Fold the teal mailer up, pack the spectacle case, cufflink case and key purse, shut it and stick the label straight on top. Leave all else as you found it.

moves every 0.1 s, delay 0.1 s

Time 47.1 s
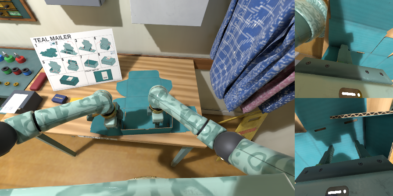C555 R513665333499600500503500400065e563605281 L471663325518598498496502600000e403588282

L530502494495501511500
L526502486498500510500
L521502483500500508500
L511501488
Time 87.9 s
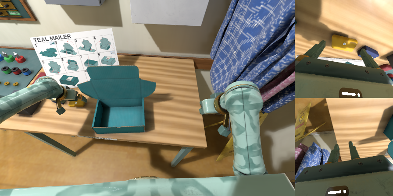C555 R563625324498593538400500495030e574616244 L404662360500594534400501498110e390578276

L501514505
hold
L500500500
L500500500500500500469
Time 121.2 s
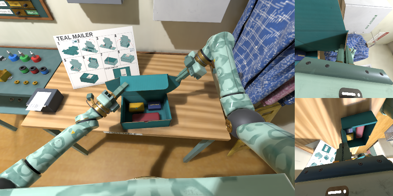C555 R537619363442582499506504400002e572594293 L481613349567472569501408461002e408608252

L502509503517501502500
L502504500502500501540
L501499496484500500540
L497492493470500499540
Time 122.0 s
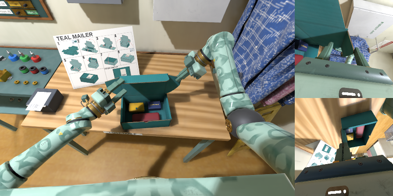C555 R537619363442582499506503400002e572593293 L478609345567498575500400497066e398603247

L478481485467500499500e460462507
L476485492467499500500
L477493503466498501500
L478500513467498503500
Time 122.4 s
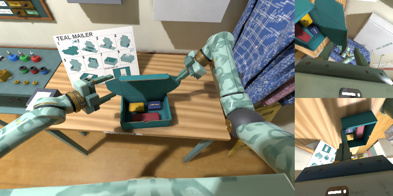C555 R537618363442582499506503400002e572594293 L468603340566536566498413550066e380584252

L478504519467498504500
L479504520467497503500
L480504520466497503500
L480504519466498503500
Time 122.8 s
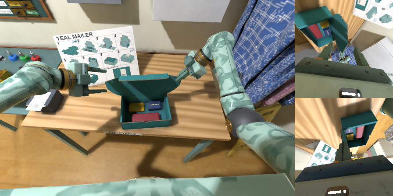C555 R537618363442582499506503400002e572593293 L459605348562566543499446584066e379571268

L481503517466498503500
L484505516468498503500
L494514514473498502500
L506525511481499502500
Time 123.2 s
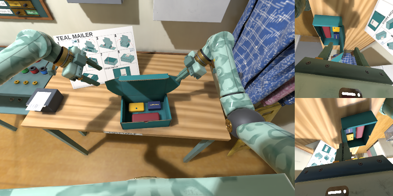C555 R537618363443582499506503400002e572593293 L453607355559580511499488599066e388566284

L516534507490499502500
L521534503497500501460
L515523500500500500460
L506508499501500500460
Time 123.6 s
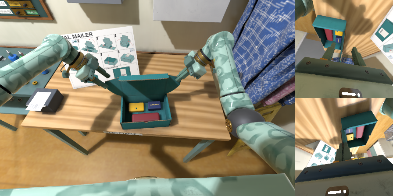C555 R537618363443582499506503400002e572593293 L460620357558582502499498600025e397571289

L500500500501499500475
L500500500
L500500500500500500500
hold
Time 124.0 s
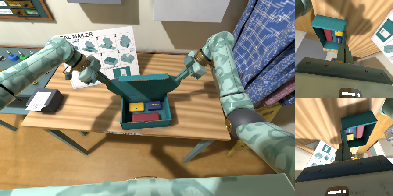C555 R537618363443582499506503400002e572593293 L460620357558582503498498600002e397571289

hold
R499501496498512500500 L501501496499486500500
R499502492497525500500e500521477 L502501492498472500500
R497502488498532500500e497527468 L504502487499466500500
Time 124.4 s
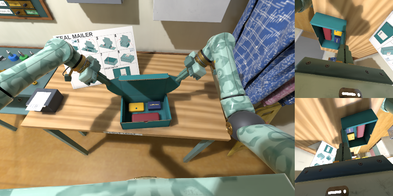C555 R537618362443582504495502400002e572595292 L460620356557582509485499599002e396571288

R495503487499533500500e493527465 L505503486500467500500
R493503487500534500500e489526464 L507503486501467500500
R491503486501534500500e483524463 L509503486502467500500
R490503487501534501500e478520464 L510504487502467499500
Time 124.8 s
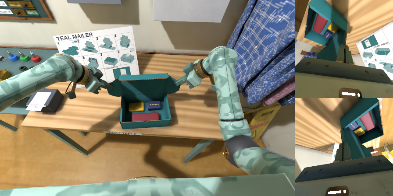C555 R536619357451581531450502414002e570606278 L462620351546582535440499580002e387571280

R488503488501533501500e473516466 L511503488502467499500
R487502489501533501500 L513503490502467499500
R487502490501533502500 L514503492502467498500
R486502491503533503500 L515503493503467498500
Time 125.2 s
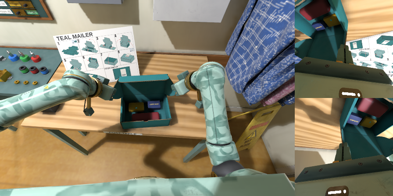C555 R531620351470579553415503448002e560613263 L467621346524580555410498543002e389577278

R486502491504533503500e482504478 L515503494505467497500
R487502491505532503500e496502487 L515503494506468497500
R488504491507529504500e501502488 L514504494509471497500
R493508488513518504500e517505478 L510508490515482498500
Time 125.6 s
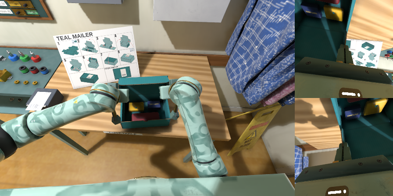C555 R525621347499573568400500499002e552616252 L473623342495574567400501491002e409593279

R498512483520507503500 L505513484521492500500
R500517480525501501500 L502517480526498501500
R501520480527500501500 L501520479528500502500
R501523482528500501500 L502523482528500502500
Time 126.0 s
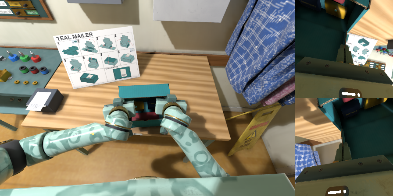C555 R525628341502547588400495505002e569617237 L474629336489547588401505485002e409600270

R500523484528499501500 L502523484528500502500e508513484
R499523487526499500500 L502523487526500502500e514513488
R498522489523499500500 L502522489524501502524e517513489
R498514493514499500500 L502515493516501501500
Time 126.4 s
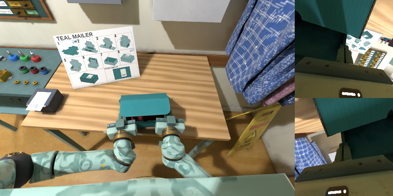C555 R526636336502514599400492503002e574616230 L475638331488515598401508487002e412604265

R498505497505499500500
hold
L500500498
L501499485
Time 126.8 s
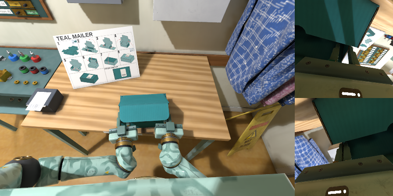C555 R525639334501506600400492501002e574616230 L475641329489506599401509488026e416607263

L501498469
L483498469e481499482
L463497479500501501536e464488488
L465489492494507506500
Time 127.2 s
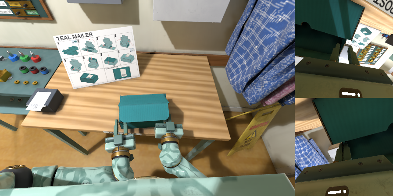C555 R525639334501506600400492501002e574616230 L468640319489506599401508489043e408606257

L484480498487514512500
L496475500482518516500
R500500500501500500500 L499474499482519517500
L498474498482519517500e466452521
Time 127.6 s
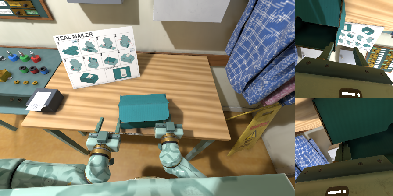C555 R525639334501506600400492501002e574616230 L464632318507525597401491509062e394595261

L498475497482519516500e471451519
L499475497481520516500e475449517
L501477498482520516500
L507482501482520516500
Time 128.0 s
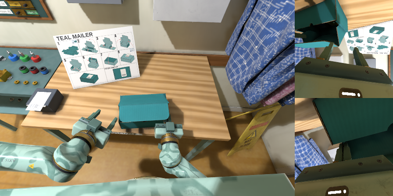C555 R525639334501506600400492501002e574616230 L463621316525555580415474545062e379570270

L513489505482519517500
L520495508481519517500
L524499511481520517500e526464545
L526500511481520516500e533461546
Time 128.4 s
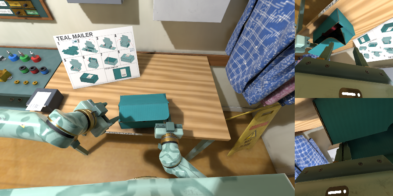C555 R525639334501506600400492501002e574616230 L471618319528579554439471574062e385555285

L525500511481519516500e538463542
L524500510481519517500e544467538
L523498510481519517500e547472533
L522498510481519516500
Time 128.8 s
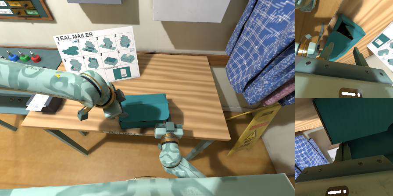C555 R525639334501506600400492501002e574616230 L481618324518595524468482593062e403542301

L522499509481519516500
L519507507485516513500
L514516504489512509500
L506514502494506505500
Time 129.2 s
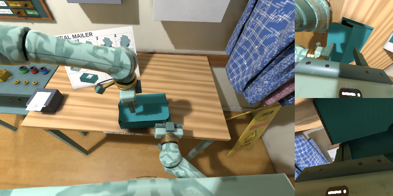C555 R525639334501506600400492501002e574616230 L488619327503600502491498600062e418538307

L501506500498502502500
hold
L500500500500500500500
L500500500
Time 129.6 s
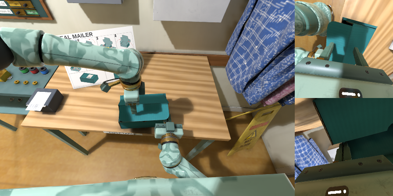C555 R525639334501506600400492501002e574616230 L490622327500600498495502600062e424541309

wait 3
R500499500
hold
hold
L497508499498500500503
R500499500500500500525 L495516498496500500500
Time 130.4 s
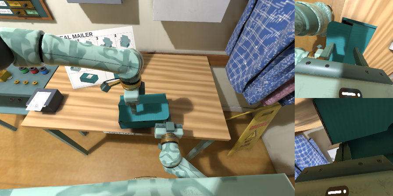C555 R525639334501506600400492501002e574616230 L489622327500600498495502600062e424541309

L496517498
R500499497 L499512498
R500498482
R504497469 L500502499
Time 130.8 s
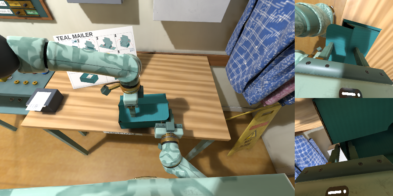C555 R525639334501506600400492501027e574616230 L488628327500600495495505600065e423545309

R523498473
R541499488499500500500
R537494508491500499500e529491496
R523487523482499497500e512497503
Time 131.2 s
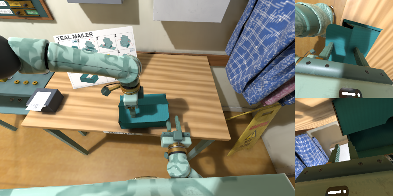C555 R536638325500508600400493501027e585612221 L488628327500600495495505600065e423546309

R512482530478498497500e502501512
R509481529478497497500e504503526
R509483528478497497500e508502540
R509484529476497497500e505502551
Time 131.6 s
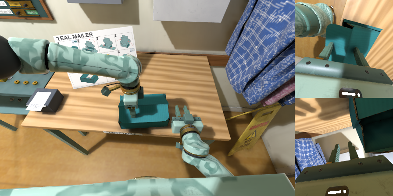C555 R541631337498537593400497500027e588613231 L488628327500600495495505600065e424546309

R509482532473497497500e494501560
R501485535471496497540e476500569
R486491539470497497540e455497575
R472499541471498498540e442489575
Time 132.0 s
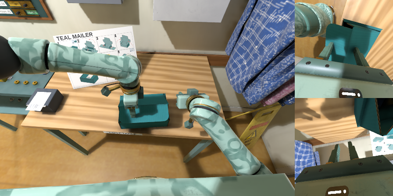C555 R543624351497569572400500495044e579613259 L488628327500600495495505600065e423546309

R462504541473499498521e438478571
R458510536475500498500e442469563
R456515529476501498500e447461555
R456520519477501498500
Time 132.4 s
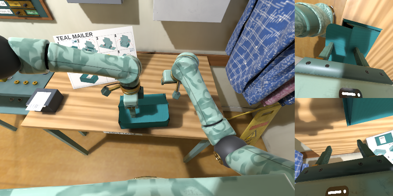C555 R528627368497591541400500494080e555600286 L488628326500600495495505600065e424545309

R460525506479500498500
R463529496481500498500
R473524493486501499500
R487512496
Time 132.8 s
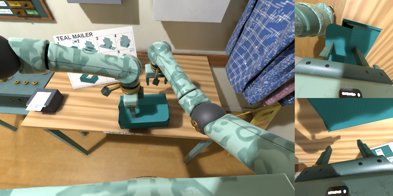C555 R512636371499599514400500494080e543587297 L488628327500600495495505600065e424546309

R498504498499501500500
hold
R501501499
hold
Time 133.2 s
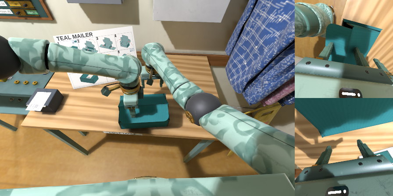C555 R509639370500600509400500494080e540582299 L488628327500600495495505600065e423546309

hold
R501501500
hold
hold
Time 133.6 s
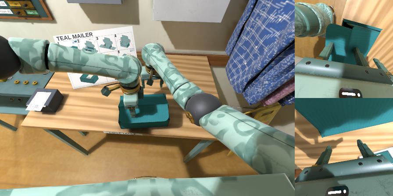C555 R509639370500600509400500495080e540582299 L488628327500600495495505600065e424546309

hold
R491515495
R484528490
R487525488
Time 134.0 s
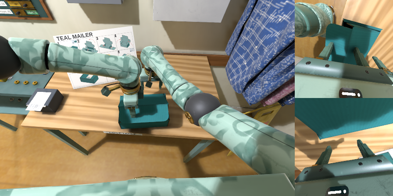C555 R505645368500600508400500495080e538582299 L488628327500600495495505600065e423546309

R496514490 L500500500501500500500
R500506494 L500501500508500500500
L500503501515500501500
L500503501519500501500
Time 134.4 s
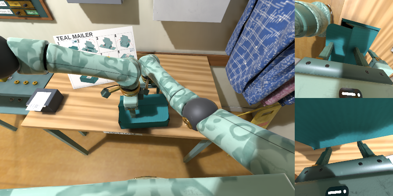C555 R504649365500600509400500495080e537585297 L488629327500600505495494600065e423545309

L501502501519500501491
L500503503518500501500
L500506506518500501491
L500507507517500501500
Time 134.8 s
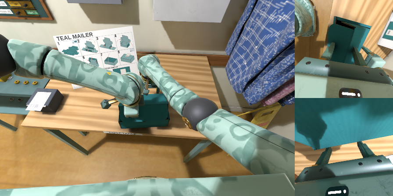C555 R504649365500600509400500495080e538585297 L488631328498595532495468595052e424545309

L500507507516500501495
L500508506512500501500
L500510505509500501496
L499512504
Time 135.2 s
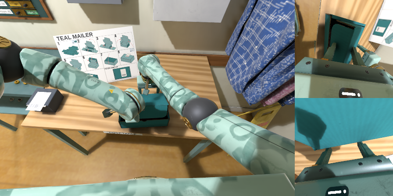C555 R504649366500600509400500495080e538585297 L488634331497587549495451587044e426549309

L499514501
L499515498
L500515497500500500506
L500510498
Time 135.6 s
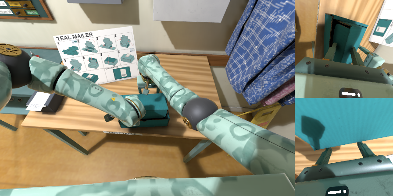C555 R504649366500600509400500495080e538585297 L488639330497587550495450586052e427554308

L499504500
hold
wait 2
L499504498
L498507495499500500528
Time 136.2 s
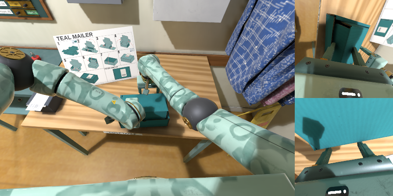C555 R504649366500600509400500495080e538585297 L488640329498586550495449586052e427555308

L498512491
L499515490
L500516492
L500516494e505510498
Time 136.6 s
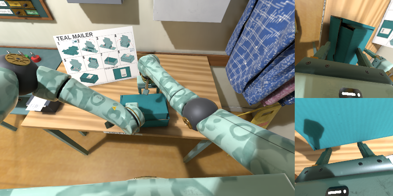C555 R504649365500600509400500495080e538585297 L488646326498587550495450586080e428559307

L500515496e505508499
R501496501 L500514497
R507478505 L500512498
R514459508 L500508499
